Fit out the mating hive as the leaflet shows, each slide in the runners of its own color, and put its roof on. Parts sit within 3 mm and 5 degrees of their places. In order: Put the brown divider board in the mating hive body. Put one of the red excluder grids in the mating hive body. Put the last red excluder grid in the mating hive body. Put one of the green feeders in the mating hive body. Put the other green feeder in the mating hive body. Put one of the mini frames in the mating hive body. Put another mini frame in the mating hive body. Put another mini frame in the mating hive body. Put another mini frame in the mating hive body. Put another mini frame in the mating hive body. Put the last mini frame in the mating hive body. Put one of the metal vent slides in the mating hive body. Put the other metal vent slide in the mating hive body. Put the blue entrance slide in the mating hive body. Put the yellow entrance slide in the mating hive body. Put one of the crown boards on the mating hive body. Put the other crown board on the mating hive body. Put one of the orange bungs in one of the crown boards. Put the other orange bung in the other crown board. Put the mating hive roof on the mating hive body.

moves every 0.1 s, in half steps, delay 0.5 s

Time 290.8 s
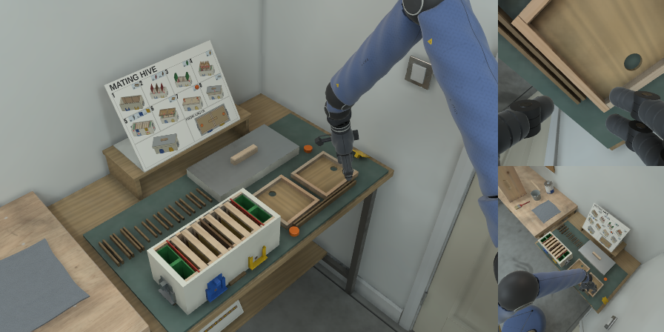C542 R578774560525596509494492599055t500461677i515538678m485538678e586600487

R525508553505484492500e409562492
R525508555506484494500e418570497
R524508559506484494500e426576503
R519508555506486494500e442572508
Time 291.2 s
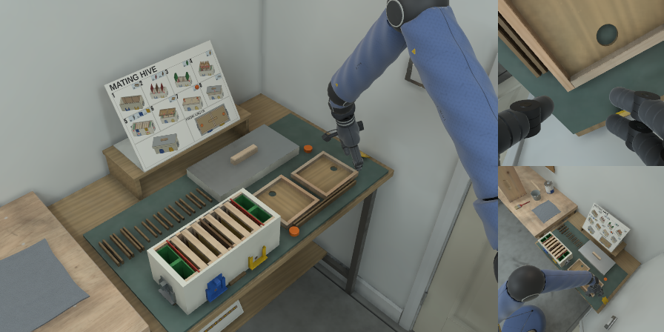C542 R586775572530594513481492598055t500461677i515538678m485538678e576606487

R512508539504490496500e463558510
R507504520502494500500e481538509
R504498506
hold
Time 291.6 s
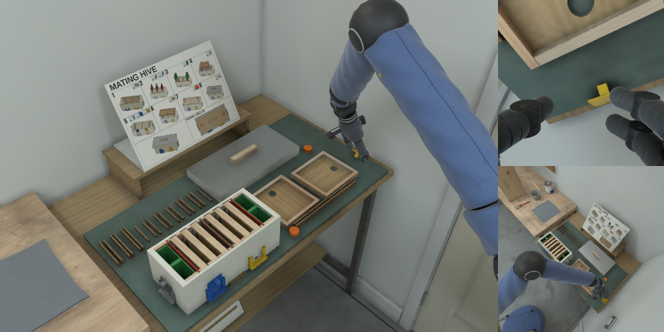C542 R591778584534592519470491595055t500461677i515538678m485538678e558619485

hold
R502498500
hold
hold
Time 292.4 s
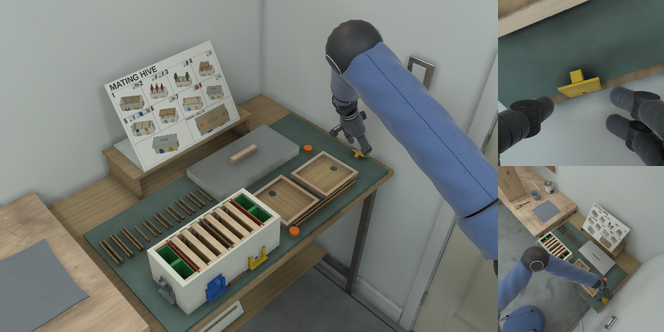C542 R594780592535591523464490593055t500461677i515538678m485538678e553625485

hold
R502498498500498502500e497516508
R504502498496494504500e493522508
R508506499493488510500e489534513
R510510501491484515500e485546515
R510514501489482517500e485554519
R508514501491484515500e487558523
R506516500495490510500e495546522
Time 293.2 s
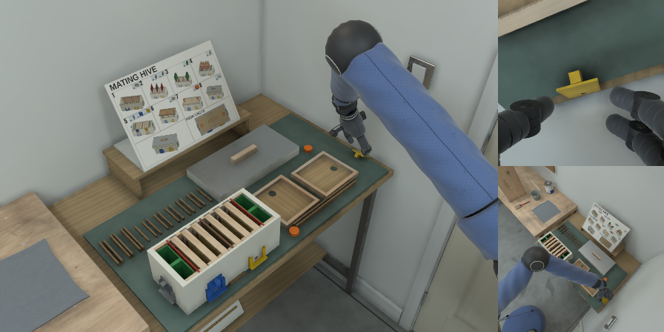C542 R593780592534591523463490592055t500461677i515538678m485538678e552626485

R504516500496496506500e503532520
R502514498e501530516
R502508500e495530510
R502504500
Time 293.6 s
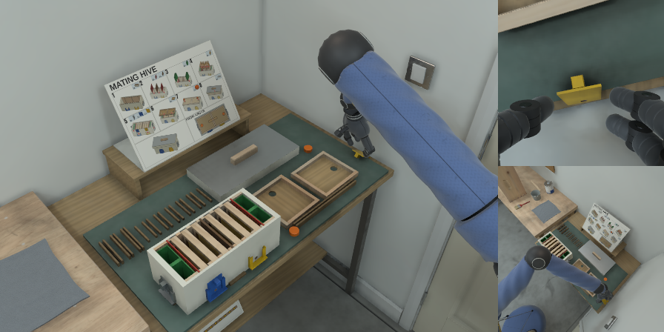C542 R595783592523595520453493588055t500461677i515538678m485538678e548635487

R502500498
hold
hold
hold
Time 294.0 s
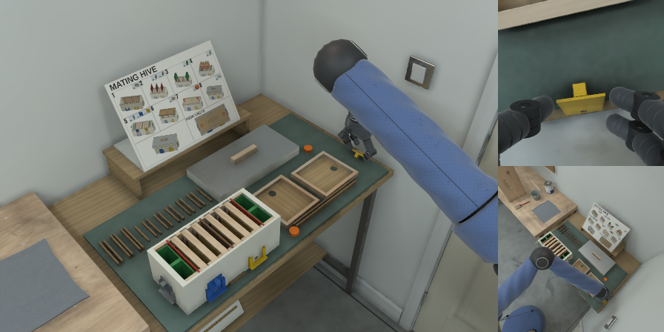C542 R595787593519596519451493587055t500461677i515538678m485538678e547640488

hold
Rt500505500i500495500m500495500
hold
Rt500506500i500495500
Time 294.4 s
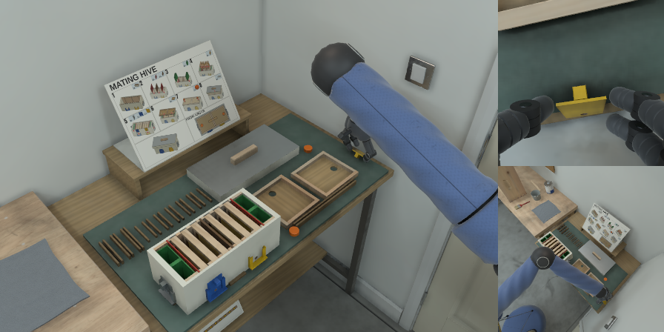C542 R595787592519596519451493587055t500461677i515538678m485538678e547640488

Rt500502500i500499500m500499500
Rt500504499i500497499m500498500
Rt500507498i500494499m500495499
Rt500509497i500492498m500494498
Rm500495499
R502494498t500508498i500491498m500497499
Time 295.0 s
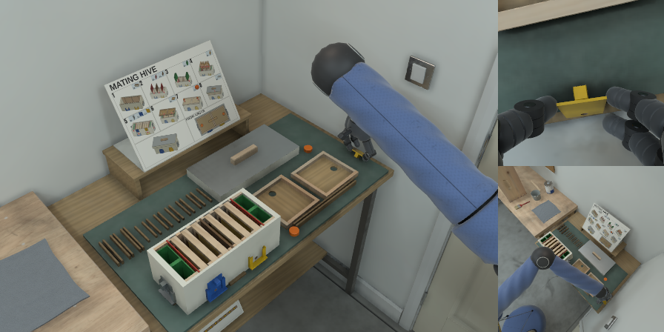C542 R595787592519596519451493587046t500466677i515534678m485533678e547640488

R500488498t500507499i500490498m500498500
R498478496t500506499
R496468492i500491498
R491464485498506504500t500505499i500492499m500501501
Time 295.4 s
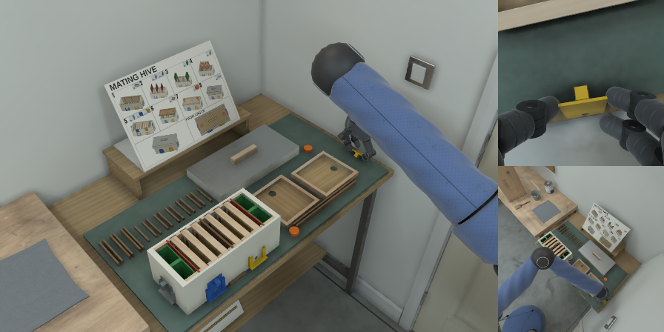C542 R595787592519596519451493587041t500468676i515534678m485528677e547640488

R485462477496512506500t500504499i500493499
R480464469495518510500m500502501
R475466459491526515500t500503499
R473470456489530519500t500502500i500494499m500502500
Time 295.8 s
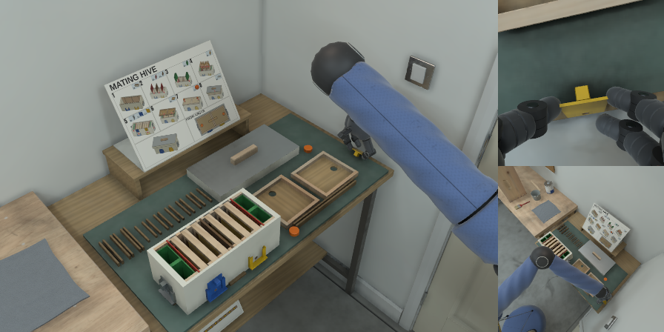C542 R594785592519596519451493587040t500468676i515535678m485526676e546638486

R473468454489532519500
R471472452489534519500i500493499
R471472452491534521500t500504499
R469476452491532521500m500499500
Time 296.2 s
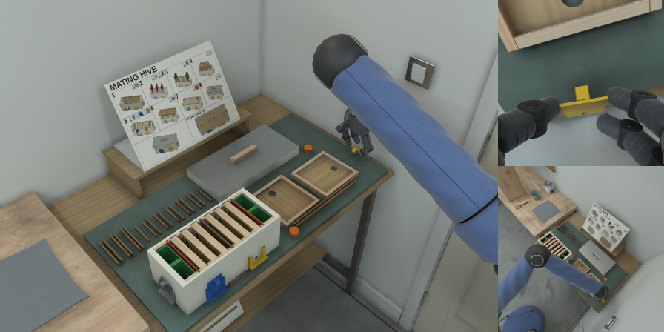C542 R590777586515598514461493592041t500468676i515535678m485528677e549629483

R471480452493532520500
R471486450495532522500
R471492450495532522500
R471492450497532522500
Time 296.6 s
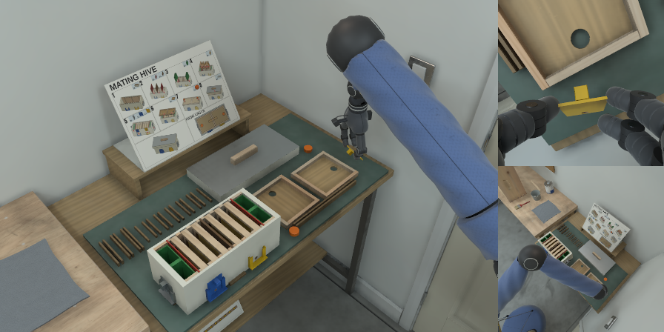C542 R582771575502600504488496599042t500467677i515534678m485529677e556618482

R471494450499532522500i500495499m500501500
R469494448501532522500
R471496448501532522500t500503499
R471496448503532522500
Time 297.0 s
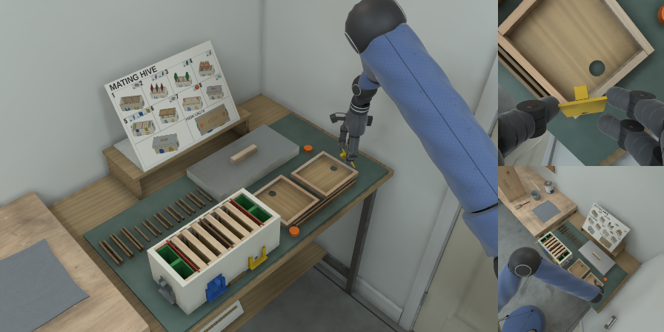C542 R576768565489599502510499600042t500467677i515534679m485528677e564608480

R471498450505532522500t500504499i500494498
R469498448505532520500i500493498m500499500
R469498446507532520500t500505499
R469500448509532519500t500506499i500493499m500498500
